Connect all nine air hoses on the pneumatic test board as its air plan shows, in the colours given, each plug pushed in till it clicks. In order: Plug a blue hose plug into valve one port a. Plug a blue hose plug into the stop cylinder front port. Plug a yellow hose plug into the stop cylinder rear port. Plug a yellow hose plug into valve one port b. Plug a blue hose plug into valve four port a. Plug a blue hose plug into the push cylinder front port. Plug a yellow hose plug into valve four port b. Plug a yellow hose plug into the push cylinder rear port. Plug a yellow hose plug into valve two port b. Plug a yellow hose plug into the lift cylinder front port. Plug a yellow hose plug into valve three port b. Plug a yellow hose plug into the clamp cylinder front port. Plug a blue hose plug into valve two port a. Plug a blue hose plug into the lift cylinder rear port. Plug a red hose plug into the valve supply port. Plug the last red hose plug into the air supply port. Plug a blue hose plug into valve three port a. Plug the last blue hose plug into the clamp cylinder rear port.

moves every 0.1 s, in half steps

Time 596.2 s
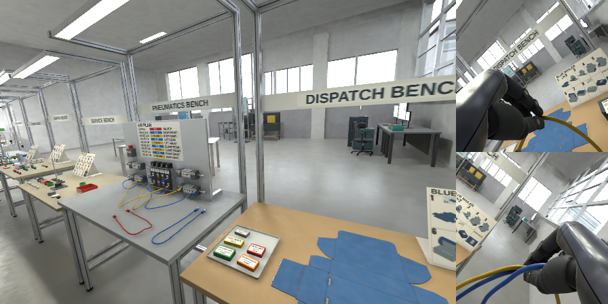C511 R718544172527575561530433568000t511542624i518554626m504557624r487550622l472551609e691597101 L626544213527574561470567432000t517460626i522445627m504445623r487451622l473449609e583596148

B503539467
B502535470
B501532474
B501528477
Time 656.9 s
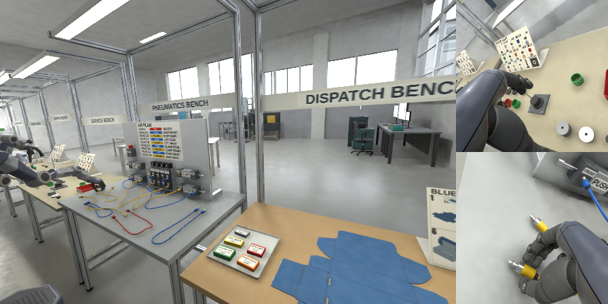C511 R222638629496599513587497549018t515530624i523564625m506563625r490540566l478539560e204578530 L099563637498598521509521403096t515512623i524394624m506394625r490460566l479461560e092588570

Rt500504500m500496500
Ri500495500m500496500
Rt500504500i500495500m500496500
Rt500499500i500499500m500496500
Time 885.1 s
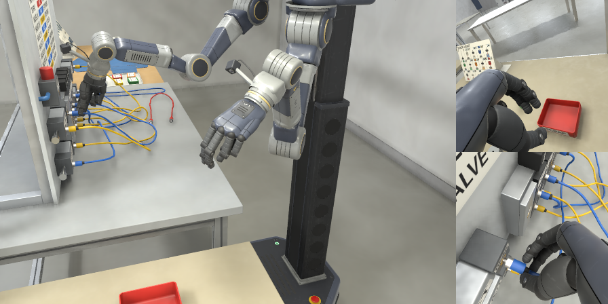C526 R382612554471588461471531591009t515536625i524563625m506556626r490541566l478539559e473583582 L493594439467594498555521581027t515474624i523432625m506432626r490459566l478461560e542613503

Rt500499500m500494499
Rm500495499
Rt501513495i499494498m499493496r500500499l500500499
Rt503526490i498488496m499488493r500500497l501500497
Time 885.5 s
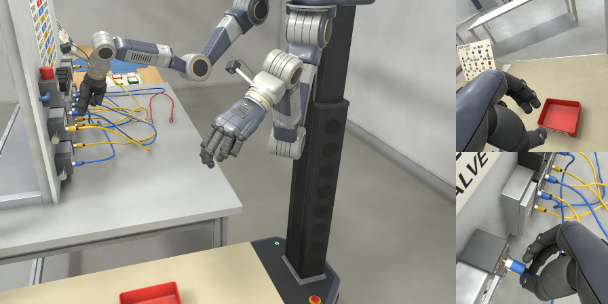C526 R382612554471588461471531591008t515535625i523562625m507553626r490541566l478539559e473583582 L493594439467594498555521581027t515474624i523432625m506432626r490459566l478461560e542613503

Rt504535484i498484494m498484490
Rt504533485r500500497
Rm497484491r500500497l501500498
Ri498489496l500500498
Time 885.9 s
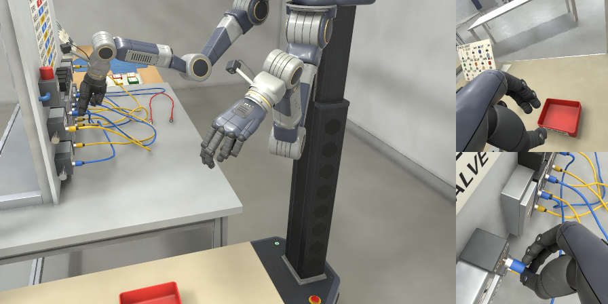C526 R382612554471588461470531591004t515537624i523558624m507554626r490540562l479539556e473583582 L494594439467594498555521581027t515474624i523432625m506432626r490459566l478461560e542613503

Rt502525489i498492497m498487493r500500497l500500498
Rt502523491i499493498m498487494r500500497l500500498
Rt503528487i499490496m498485492l500501498
R498496501t503531485i498489496m497483491r500501497l500501498
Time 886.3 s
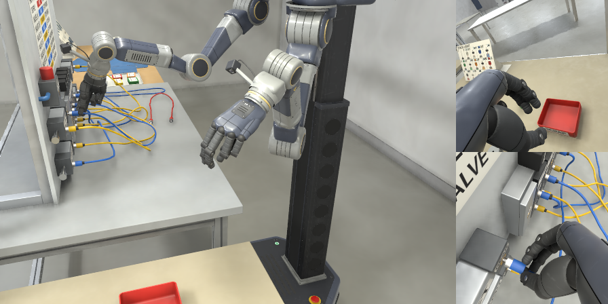C526 R382612554472588461471531591004t515538624i524559624m507555626r490540559l479540553e473583582 L493594439467594498555521581027t515474624i523432625m506432626r490459566l478461560e542613503

R494494501t503529486i498489496m498484491l500501498
R488492499t503531485i498489496m497483491
R481494498t504532485i498488496r499501499l500501499
R473496495t503533484
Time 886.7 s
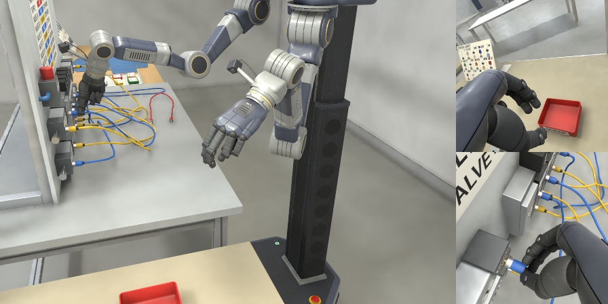C526 R381612554472588461471531591003t516537624i523558624m508554626r490541557l478541551e471581582 L494594439467594498555521581027t515474624i523432625m506432626r490459566l478461560e542613503

R470496492r499501499
Ri499488495m497483491r500502499
R478496495
hold
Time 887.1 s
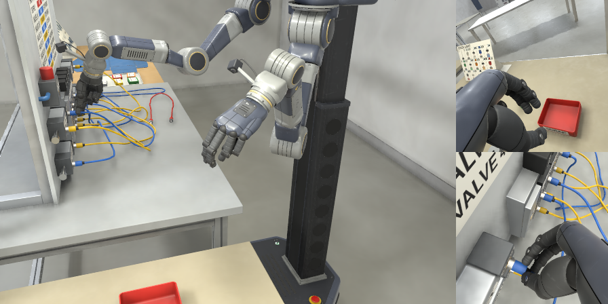C526 R380611554473588462471530591003t513538624i523557624m504554626r490543556l478541551e469579582 L494593439467594498555521581027t515474624i523432625m506432626r490459566l478461560e542613503

hold
R493500499
R503500501
R508500503
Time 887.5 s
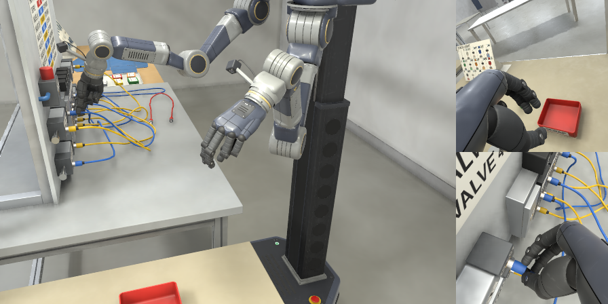C526 R380611554472588461471531591003t513538624i524557624m504554626r490543556l478541551e470580582 L493594439467594498555521581027t515474624i523432625m506432626r490459566l478461560e542613503

R511498504
R510498502
Rt505530486i498490496m501484491
R508498503t505531485m501483491
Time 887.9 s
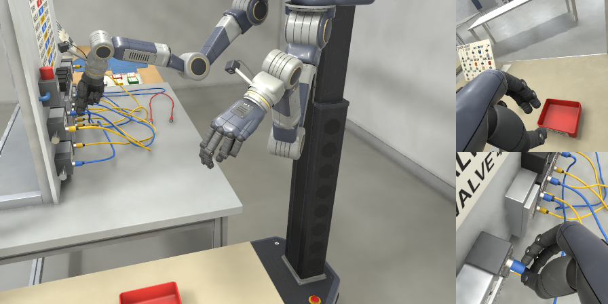C526 R381611554471587461470531590003t514538624i524558624m505554626r490543556l478541551e472582582 L493594439467594498555521581027t515474624i523432625m506432626r490459566l478461560e542613503

Rt505532484i497488495m500482490
Rt503528487i498491496m497484492
Rt502523491i498493498m498487494r500499501
Rt501518494i499496499m498489495r500499502l501500501
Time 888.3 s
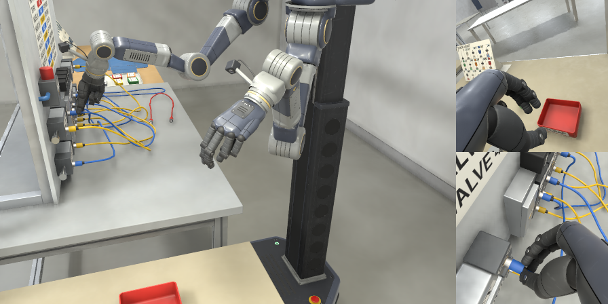C526 R381611554471587461470531590004t516537625i523558624m508555626r490543556l478541551e472582582 L493594439467594498555521581027t515474624i523432625m506432626r490459566l478461560e542613503

Rt500512496i499499500m496492497r500499503l501499502
Rt500509497i500499500m499493497r500499503l501499503
Ri500499500r500499503l500499503
hold
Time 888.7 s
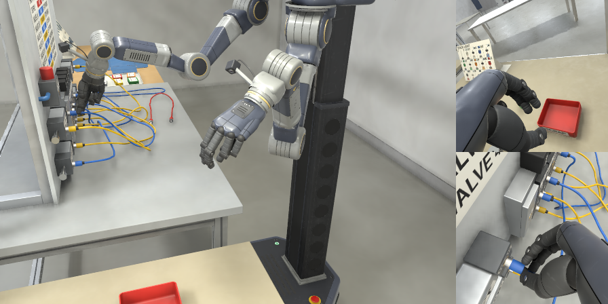C526 R381611554471588461470531591005t516537625i524559625m507555627r490541560l479540554e472582582 L493594439467594498555521581027t515474624i523432625m506432626r490459566l478461560e542613503

Rt500507498i499500500m499495498r500500502l500500502
Rt500499499i500504500m499503498r500499503
Rt499491500i500508501m499511499r500499505l500500502
Rt499489500i501508501m499512499
Rt499490500m500510499r500500502l500500502
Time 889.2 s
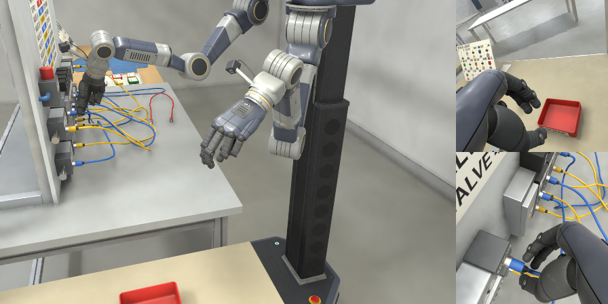C526 R381611554471588461471531591019t515531625i524566626m506564626r490540565l478540557e472582582 L493594439467594498555521581027t515474624i523432625m506432626r490459566l478461560e542613503

Rt500495500i500502500m500504500r500500501
hold
Rl500500501
R509486509
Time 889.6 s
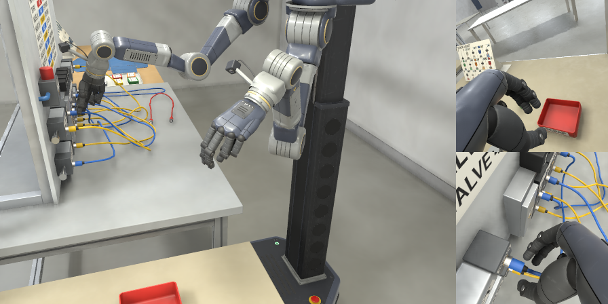C526 R381611554472588461471531591027t515526625i524568626m506568625r490540566l478540558e472582582 L493594439467594498555521581027t515474624i523432625m506432626r490459566l478461560e542613503

R521464521
R528456538500492500500l501499501
R533462553504482498500
R528482562507474497500
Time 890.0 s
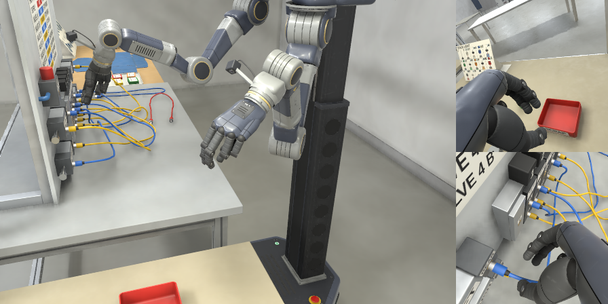C526 R387604561474588460465530589027t515526625i524568626m506568625r490540566l479539559e474587584 L494594439467594498555521581027t515474624i523432625m506432626r490459566l478461560e542613503

R520502563508468498500
R518512564509466500500
R520510568509466500500
R522506571511464499500
